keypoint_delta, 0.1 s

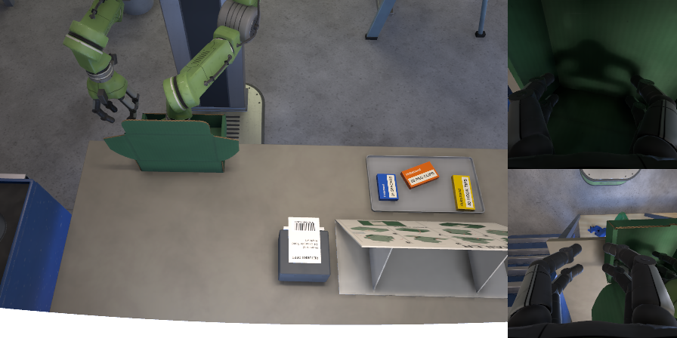R -359 958 654, 4 100 -7, 100 -4 -2, 30, tips 18 -23 147, 18 24 147, -18 23 147, -18 -23 146. L -229 1041 571, -24 96 -13, 97 24 -1, 113, tips 19 64 147, 18 -64 147, -18 -64 147, -18 64 147. Base. Camera 1898, 0 89 45, 100 0 0

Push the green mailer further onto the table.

R500500500496500501505500500t500500500i500500501m500501500r500500500 L500500479504500500495498501t500500500i500500500m500500500r500500500 B500500500
